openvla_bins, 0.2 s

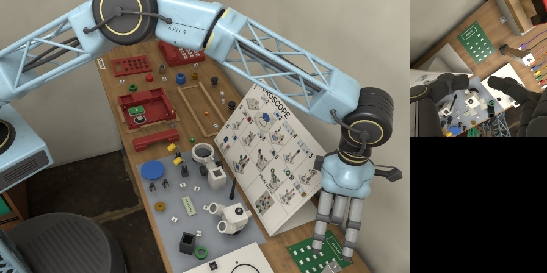R 299 162 796, 4 71 71, -29 69 -67, 30, tips 0 -28 158, 30 125 157, 0 26 160, -30 125 157. Base. Camera 933, 5 -69 -72

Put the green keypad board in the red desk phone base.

137 137 135 124 160 172 50 128 128 128 128 128 128 128 128 128 128 128 128 128 128 128
